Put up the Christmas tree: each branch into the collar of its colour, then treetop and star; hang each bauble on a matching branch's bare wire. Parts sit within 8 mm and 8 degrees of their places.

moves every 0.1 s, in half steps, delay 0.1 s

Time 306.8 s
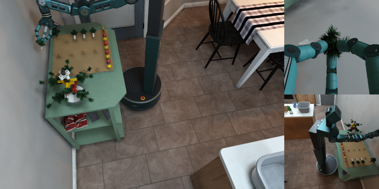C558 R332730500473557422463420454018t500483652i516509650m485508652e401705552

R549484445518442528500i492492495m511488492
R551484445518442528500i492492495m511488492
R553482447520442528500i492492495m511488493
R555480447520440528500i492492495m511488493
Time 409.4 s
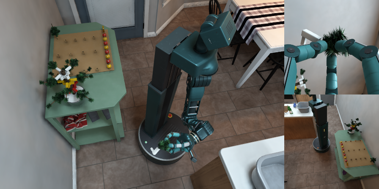C558 R535719315416453472525422557017t500483651i514508652m485509652e584785380

Ri481497491m520492489 B501500458
R498500501t499508496i481497491m520492489 B500500449
Rt499508496i481497491m520492489 B500500441
Rt499508496i481497491m520492489 B501500434
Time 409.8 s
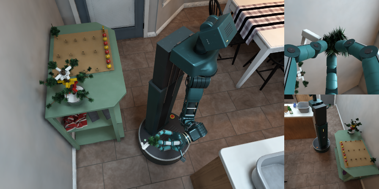C558 R522719320413453484532422553017t500483652i514508652m485509652e580785378

R498498501i481497491m520492489 B501500428
Ri481497491m520492489 B501500424
R500500500500502500500i481497491m520492489 B501500423
Rt499508497i481497491m520492489 B501500423
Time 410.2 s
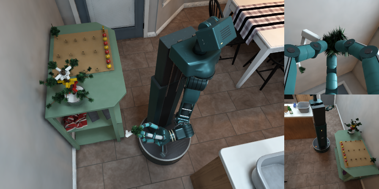C558 R502719332412453503543422545017t500483651i514508652m485509652e572785376

Rt499508497i481497491m520492489 B501500424
Ri481497491m520492489 B501500427
Rt499508496i481497491m520492489 B501500432
Rt499508496i481497491m520492489 B500500438
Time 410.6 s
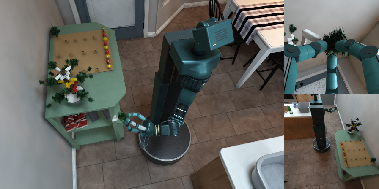C558 R485719348415453524552422533017t500483652i514508652m485509652e563785375

Rt499508496i481497491m520492489 B500500446
Ri481497491m520492488 B501500456
Ri481497491m520492489 B501500466
Ri481497491m520492489 B500500477
